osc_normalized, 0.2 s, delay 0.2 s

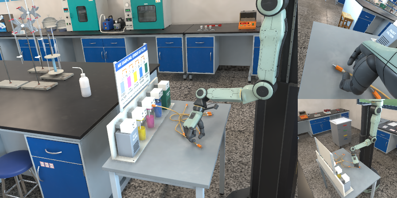R 283 -274 30, 2 20 -98, 99 -12 0, 13, tips 22 33 128, 23 79 130, 8 52 89, -13 48 80. Base. Camera 1372 593 895, -61 -69 -39, -72 69 -9

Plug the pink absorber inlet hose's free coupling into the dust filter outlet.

[0.015, 0.039, -0.077, -0.002, 0.001, -0.029, 0.77, 0.000, 0.000, 0.000, 0.000, 0.000, 0.000, 0.000, 0.000, 0.000, 0.000, 0.000, 0.000, 0.000, 0.000, 0.000]
